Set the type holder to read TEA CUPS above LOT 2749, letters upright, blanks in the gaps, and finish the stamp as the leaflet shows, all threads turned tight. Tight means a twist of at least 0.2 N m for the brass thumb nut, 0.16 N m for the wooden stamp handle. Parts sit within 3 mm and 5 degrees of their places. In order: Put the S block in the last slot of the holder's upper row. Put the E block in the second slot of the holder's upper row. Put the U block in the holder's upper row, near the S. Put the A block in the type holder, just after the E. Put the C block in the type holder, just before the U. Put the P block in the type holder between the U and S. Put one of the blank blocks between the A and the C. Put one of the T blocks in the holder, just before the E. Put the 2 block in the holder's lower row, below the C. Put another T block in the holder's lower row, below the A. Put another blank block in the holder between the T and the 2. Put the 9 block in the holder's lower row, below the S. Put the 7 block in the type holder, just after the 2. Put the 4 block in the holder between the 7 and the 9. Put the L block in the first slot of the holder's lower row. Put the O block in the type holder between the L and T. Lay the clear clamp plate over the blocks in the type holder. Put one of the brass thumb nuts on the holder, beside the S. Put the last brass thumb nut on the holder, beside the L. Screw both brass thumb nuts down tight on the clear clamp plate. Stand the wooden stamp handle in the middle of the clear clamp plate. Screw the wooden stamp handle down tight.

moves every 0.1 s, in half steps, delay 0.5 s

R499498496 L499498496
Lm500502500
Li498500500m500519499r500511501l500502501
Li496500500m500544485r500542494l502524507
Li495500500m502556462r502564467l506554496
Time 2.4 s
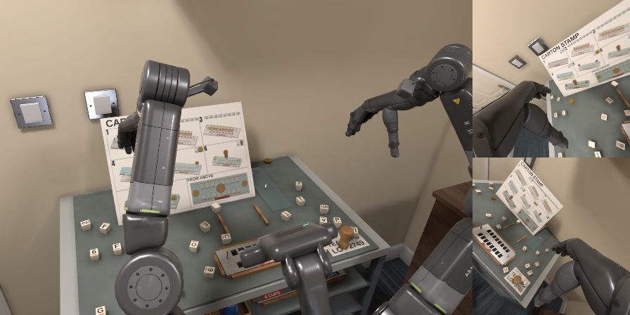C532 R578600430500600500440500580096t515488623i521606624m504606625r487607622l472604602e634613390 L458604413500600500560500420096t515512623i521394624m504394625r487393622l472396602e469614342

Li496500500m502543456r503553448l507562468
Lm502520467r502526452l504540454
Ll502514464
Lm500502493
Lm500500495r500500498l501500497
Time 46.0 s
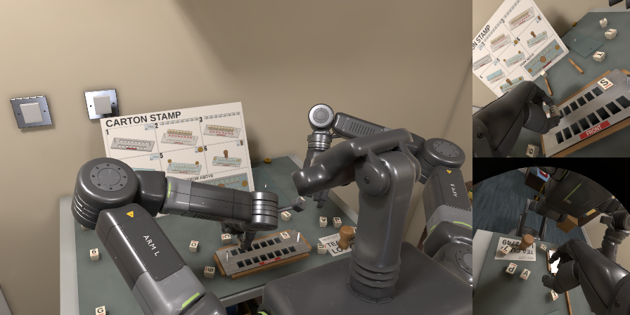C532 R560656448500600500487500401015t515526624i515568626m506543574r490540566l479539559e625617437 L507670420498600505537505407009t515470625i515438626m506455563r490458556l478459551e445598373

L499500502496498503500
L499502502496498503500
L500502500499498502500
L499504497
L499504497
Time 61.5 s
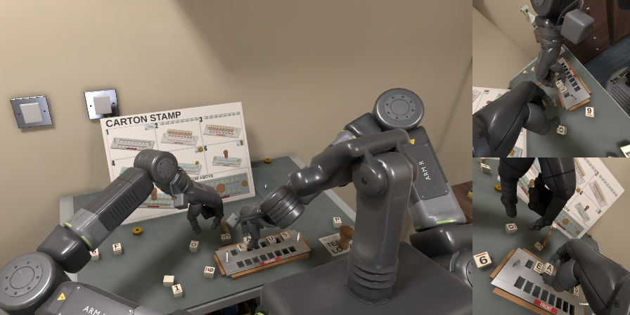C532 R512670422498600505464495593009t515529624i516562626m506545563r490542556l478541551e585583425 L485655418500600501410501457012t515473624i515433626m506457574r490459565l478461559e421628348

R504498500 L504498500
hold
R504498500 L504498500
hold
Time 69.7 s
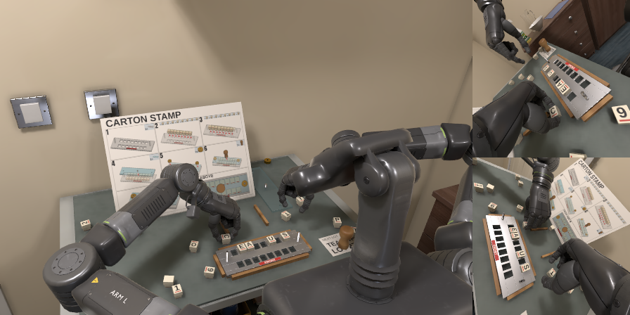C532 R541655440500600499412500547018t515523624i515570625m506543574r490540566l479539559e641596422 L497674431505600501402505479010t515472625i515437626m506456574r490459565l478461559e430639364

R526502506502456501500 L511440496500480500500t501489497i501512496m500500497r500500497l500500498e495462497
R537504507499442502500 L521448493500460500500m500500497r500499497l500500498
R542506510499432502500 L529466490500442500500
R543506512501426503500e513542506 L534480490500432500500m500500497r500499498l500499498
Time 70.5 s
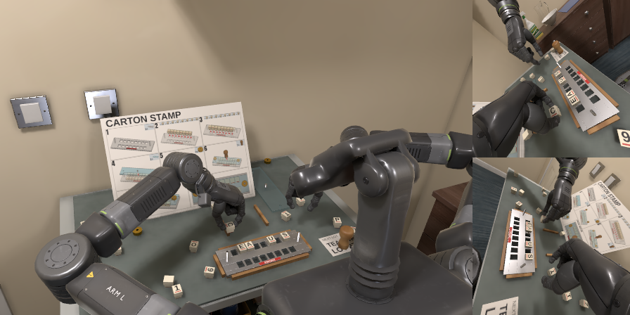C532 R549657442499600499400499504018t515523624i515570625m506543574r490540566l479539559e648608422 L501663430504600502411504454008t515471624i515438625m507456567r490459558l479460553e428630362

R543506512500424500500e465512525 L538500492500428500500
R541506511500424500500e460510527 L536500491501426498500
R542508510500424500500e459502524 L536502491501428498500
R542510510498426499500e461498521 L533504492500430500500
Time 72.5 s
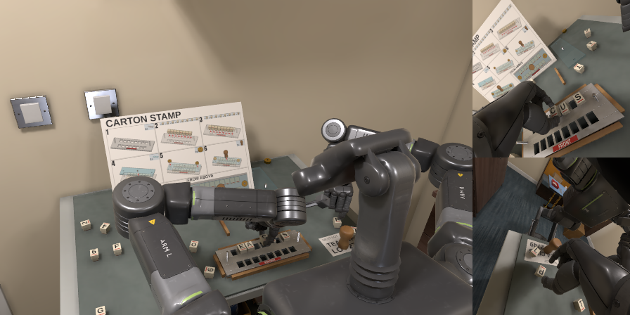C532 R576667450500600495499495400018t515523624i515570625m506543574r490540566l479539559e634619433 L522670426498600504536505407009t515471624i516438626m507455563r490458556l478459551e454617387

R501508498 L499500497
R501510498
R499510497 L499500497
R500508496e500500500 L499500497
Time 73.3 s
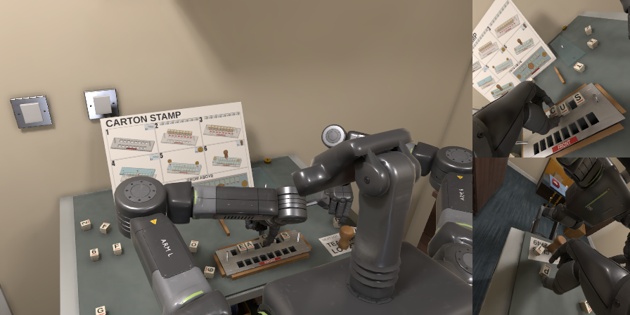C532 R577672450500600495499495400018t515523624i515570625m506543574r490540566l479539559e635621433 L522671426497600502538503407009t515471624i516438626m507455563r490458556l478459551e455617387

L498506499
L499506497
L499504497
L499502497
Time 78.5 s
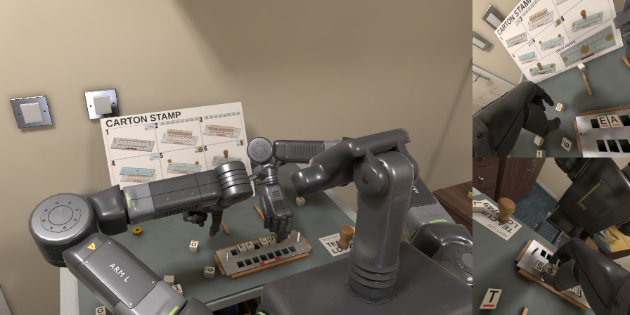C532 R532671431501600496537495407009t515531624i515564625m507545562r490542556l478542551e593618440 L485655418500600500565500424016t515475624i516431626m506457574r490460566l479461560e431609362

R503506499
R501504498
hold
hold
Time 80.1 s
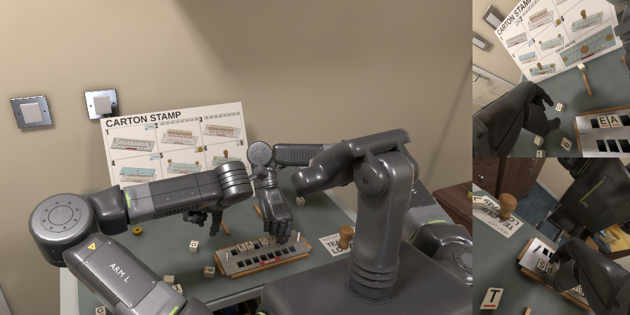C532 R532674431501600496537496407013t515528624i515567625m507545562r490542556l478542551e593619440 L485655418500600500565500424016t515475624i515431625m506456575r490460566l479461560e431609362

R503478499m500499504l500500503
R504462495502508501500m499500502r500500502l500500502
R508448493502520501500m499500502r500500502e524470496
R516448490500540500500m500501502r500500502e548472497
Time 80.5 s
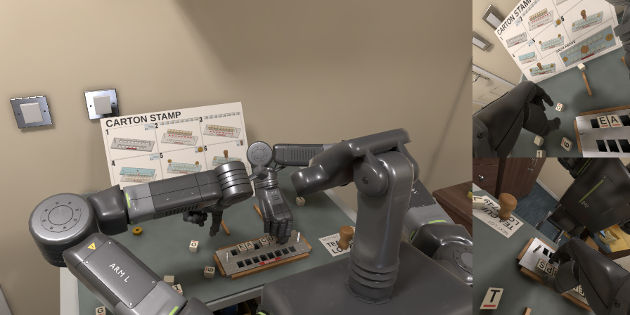C532 R532674431501600496537495407014t515526624i515568625m507543569r490541560l478540554e593619440 L485655418500600500565500424016t515475624i515431625m506456575r490460566l479461560e431609362

R523460489500558500500m500501502l500500501e573478496
R527474486502570501500e588486494 L504500506
R528478485502572501500r500500501e593484488 L504500520
R528484485500572500500l501499501e594486481 L504506542502500501500
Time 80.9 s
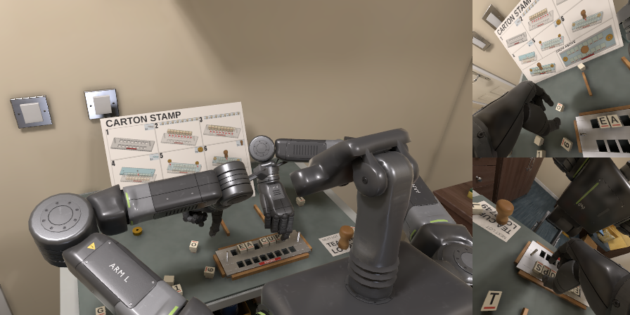C532 R533667430501600496531496405015t515526624i515569625m506543572r490540564l478540558e595616440 L485655418500600500565500424016t515475624i515431625m506456575r490460566l479461560e431608362

R528486485501572498500 L506508565
R526486484503572499500 L507510590504500502500
R526488484502572501500e584488465 L509514609
R525486486500572500500e579486461 L510516616503500504500
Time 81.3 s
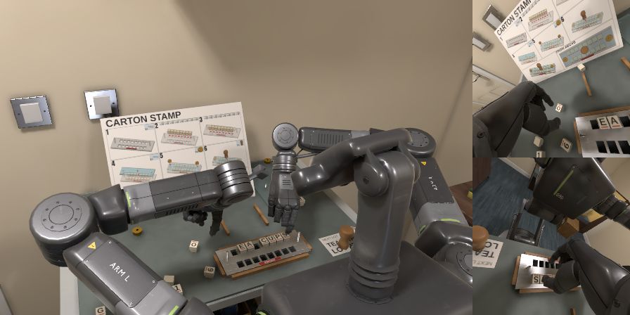C532 R537661428499600498491498400015t515526624i515569625m506543574r490540566l478540559e608612439 L485655419500600500565500424016t515475624i515431625m506456575r490460566l479461560e432608362

R525486486500568500500e572484457 L509516614505500504500e555510556
R521488484501562498500e561484461 L506520601e553512551
R518490486501552498500e545486467 L505522580
R512494490500536500500e529492477 L501524547504500500500
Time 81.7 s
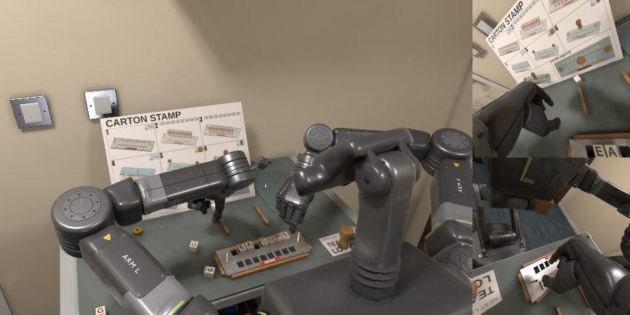C532 R543658425499600500436499423016t515526624i515569625m506544574r490540566l479539560e632608432 L487658438499600501565501424016t515475624i515431625m506456575r490460566l479461560e439611372

R506494492500522500500 L500524518
R501496494500512500500 L497518501
L499506497
hold
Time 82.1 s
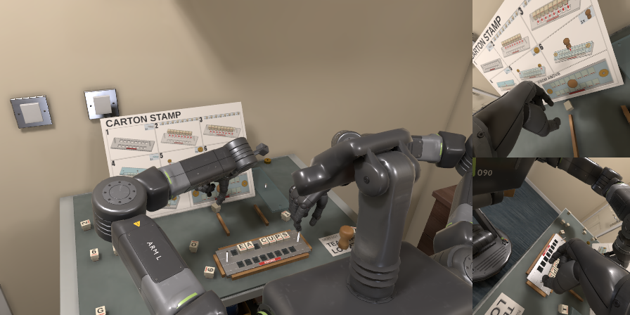C532 R548656422500600500409500459016t515526624i515569625m506544574r490540566l479539560e645605424 L488663460497600502565503424016t515475624i515431625m506456575r490460566l479461560e450614383

hold
hold
hold
hold
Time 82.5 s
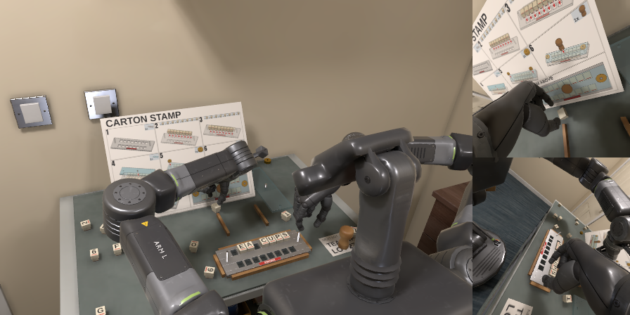C532 R549655421500600500405500470016t515526624i515569625m506544574r490540566l479539560e648604422 L488667462497600503565504424016t515475624i515431625m506456575r490460566l479461560e450616384

R497498496
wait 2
L500508500
L502518501
L504528502
L504530502
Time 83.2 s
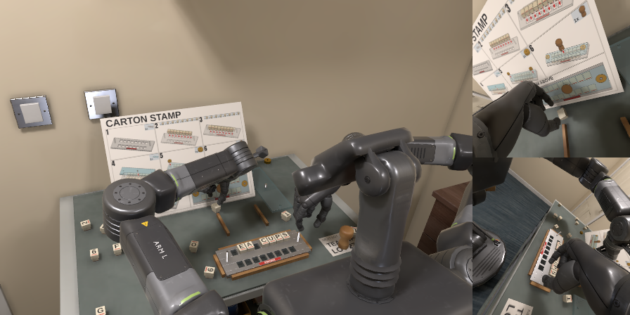C532 R548655421500600500405500469016t515526624i515569625m506544574r490540566l479539560e647604422 L489667462497600504565505424016t515475624i515431625m506456575r490460566l479461560e451616384

L503526499
L499518497
hold
hold
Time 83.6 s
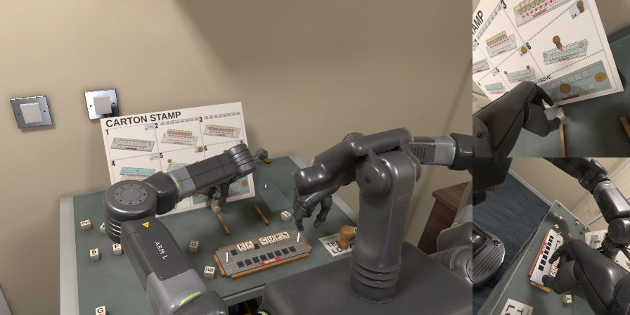C532 R548655421500600500405500469016t515526624i515569625m506544574r490540566l479539560e647604422 L489670463497600504565505424016t515475624i515431625m506456575r490460566l479461560e451618385

hold
Lt500496500i500503500
hold
L499498497t500496500i500504500
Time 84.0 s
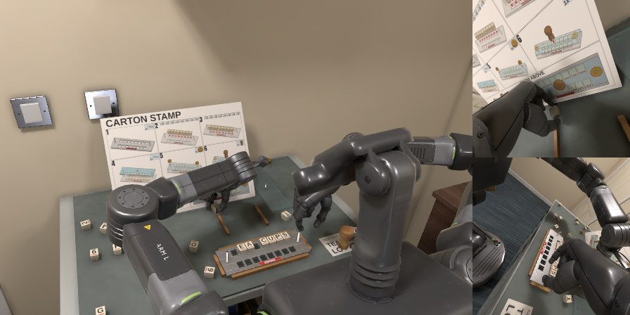C532 R548655421500600500405500469016t515526624i515569625m506544574r490540566l479539560e647604422 L489675463497600504565505424016t515475624i515431625m506456575r490460566l479461560e451621385

Lt500496500i500504500
Li500504500
Lt500500499i500501500
Lt500496499i500504499m500500499r500500499l500499499
Lt500492497i501508497m500500497r500500497l500500497
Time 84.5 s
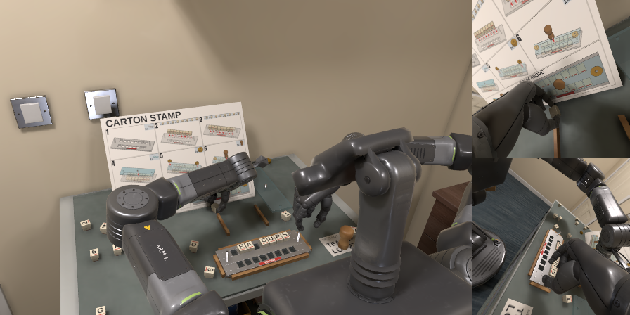C532 R549655421500600500405500469016t515526624i515569625m506544574r490540566l479539560e647604422 L489675463497600504565505424011t515471624i515434625m506457574r490460566l479461560e451621385

Lt501489497i502510497l501500497
Lm500500497r500500497l501500497
R502498501501504498500 L499490497i501509498m500500497r500500497l501499497
R505498509500512500500 L499480497m500500497
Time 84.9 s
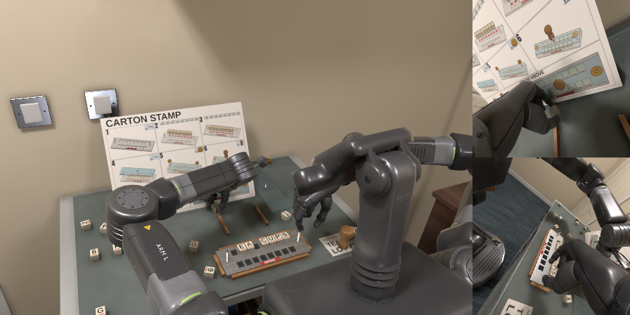C532 R549655421500600500405500469016t515526624i515569625m506544574r490540566l479539560e647604422 L489675463497600504565505424010t515471624i515435625m506457574r490460566l479461560e451621385

R512498526500524500500 L503460495500502500500m500500497r500500497l500500498
R520498545500540500500 L507438486500504500500t501490498i501510497m500500497r500500497l500500498
R527496562500556500500 L526434461500510500500e493462488
R533496574500570500500e529496472 L550454426500516500500m500500497r500499497l500499498e486464482
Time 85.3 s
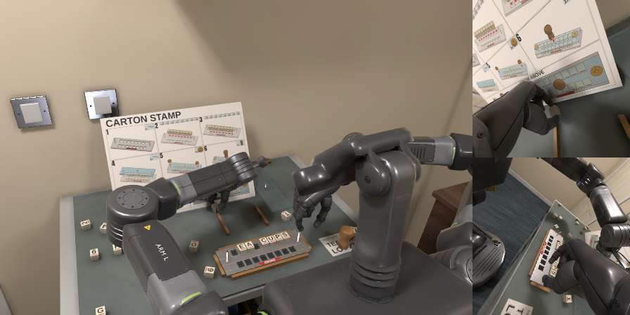C532 R549655422500600500405500470016t515526624i515569625m506544574r490540566l479539560e647604422 L489674463497600504565505424008t515469624i516436625m506456571r490460562l479461556e451620385

R531498573501568498500e520492477 L567478404500522500500e485480481
R526496564503560499500e512492484 L574492394500524500500m500500497e488486488
R519498547503546499500e506494492 L573502393498524499500e495490496
R514496531503530499500 L572504395498524499500m500499498r499499499l500499499e506490501
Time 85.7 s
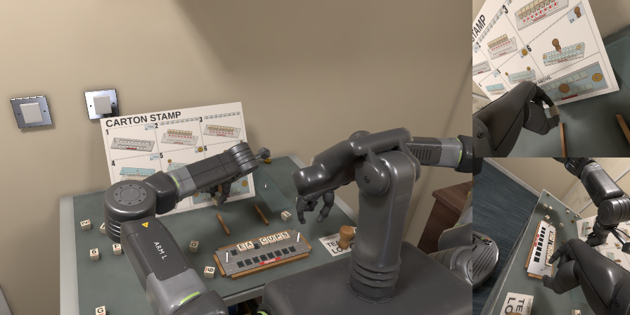C532 R553655431500600500400500498016t515526624i515569625m506544574r490540566l479539560e653606418 L492664460497600504562505422008t515470624i515436625m506456567r490460559l479460553e450615383

R507498517501516498500 L562516410498522499500
R502498505500506500500 L545534435498516499500
L525542463498510499500r500498499
L511534483
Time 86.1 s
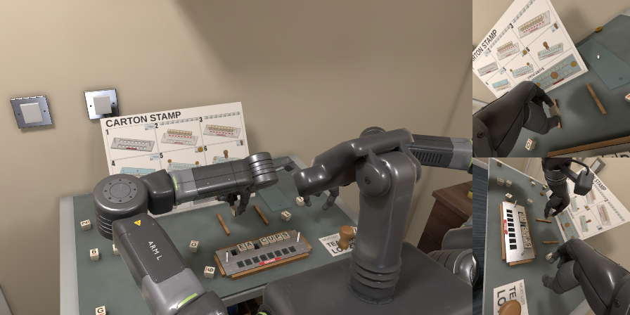C532 R559655445500600500409500540016t515526624i515569625m506544574r490540566l479539560e656604414 L507661439498600505548505413008t515470624i515436625m506456564r490459557l479459552e448611381

L504522493
L499508497
hold
hold
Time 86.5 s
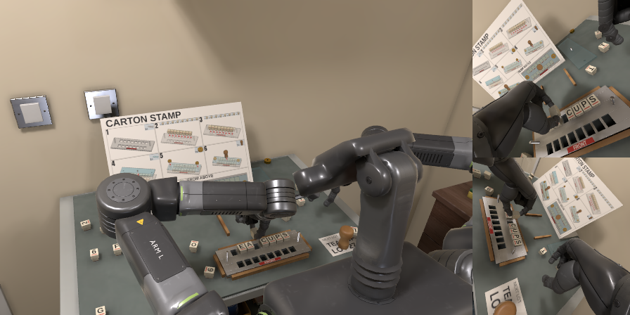C532 R560655447500600500412500547016t515526624i515569625m506544574r490540566l479539560e656604414 L517667425498600505537505407008t515470624i515436625m506455563r490458556l478458551e450613382

hold
hold
L496500498501500498500
L496502498
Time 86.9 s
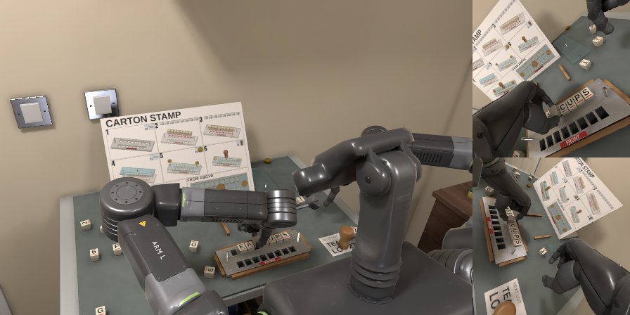C532 R560655447500600500412500547016t515526624i515569625m506544574r490540566l479539560e656604414 L517670424499600504537504407008t515470624i515436625m506455563r490457556l478458551e450615383

L497504496
L499504497
L499504497
L499504497
L499506497
L499506497
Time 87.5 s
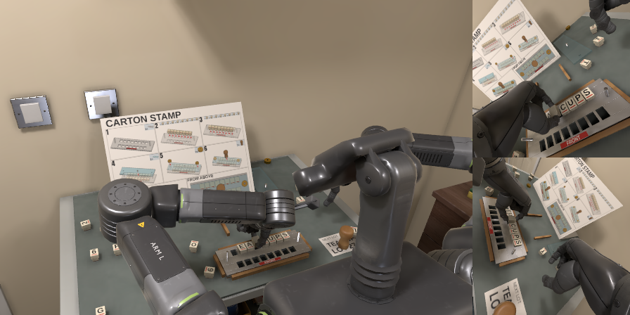C532 R560655447500600500412500547016t515526624i515569625m506544574r490540566l479539560e656604414 L517671424499600504537504407008t515470624i515436625m506455563r490457556l478458551e449615383

L499506497
L499504497
hold
L499500497
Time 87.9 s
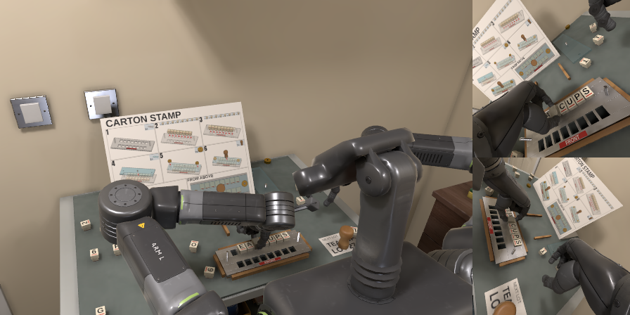C532 R560655447500600500412500547016t515526624i515569625m506544574r490540566l479539560e656604414 L517672424499600504537504407009t515470624i515437625m506455563r490457556l478458551e449616383

hold
hold
Rt500498500i500501500 Lt501495499i501505499
Lt500501500i500501500
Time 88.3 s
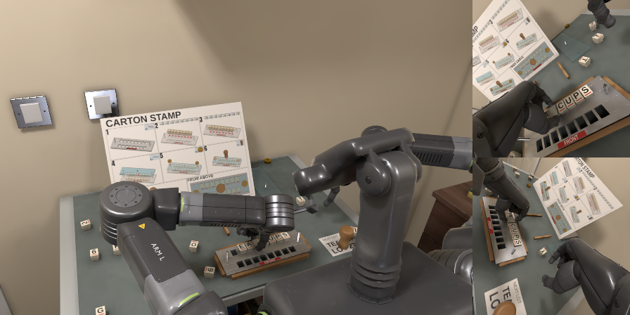C532 R560655447500600500412500547016t515526624i515569625m506544574r490540566l479539560e656604414 L517673424499600504537504407008t515470624i515436625m506455563r490457556l478458551e449617383

Ri500501500 Li500499500
Lt500502500i500499500
Lt500503500i500498500
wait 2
Lt500503501
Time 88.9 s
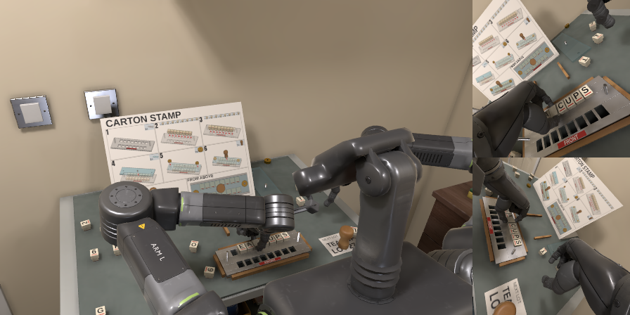C532 R560655447500600500412500547018t515524624i515570625m506544574r490540566l479539560e656604414 L517673424500600504537504407010t515470624i515435625m506455563r490457556l478458551e449617383

hold
Lt500504501
L499494497
L499486497
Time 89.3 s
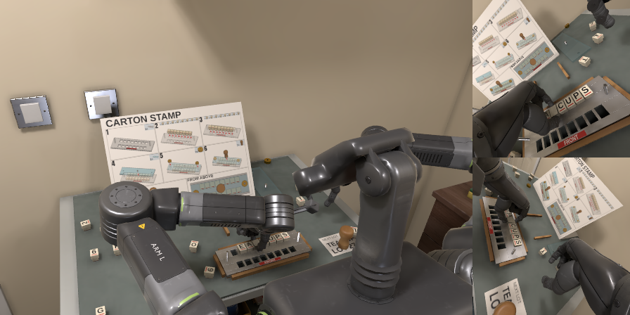C532 R560655447500600500412500547018t515524624i515570625m506544574r490540566l479539560e656604414 L517674424499600504537504407012t515471624i515433625m506455563r490457556l478458551e449617383

L495466497m500500502r500501501l500501501
L488446497i500499500m500501506r500501502l501502503e494466486
L464440491500496500500t500500499r500502506l500502505e475464470
L432446484498490499500r500501504e453474450
R491500500500504500500 L410460480496486498500m500500502r500503504e438488436
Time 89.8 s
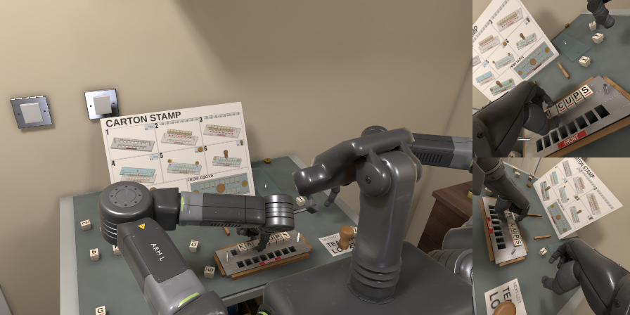C532 R560655447500600500412500547018t515524624i515570625m506544574r490540566l479539560e656604414 L517673424499600504537504407015t515474625i515433625m506455563r490457556l478458551e449617383

R482504505502510501500 L401468478496486498500m500500502r500501505l501500502e435496428
R463512515502524501500 L408476479496488500500t500500501m500500502e442502432
R442520527504538502500e439480542 L422480482496490500500m500500502l501500502e457504439
R430526533505546504500 L442486487497492501500m500500502l500500502e471498455
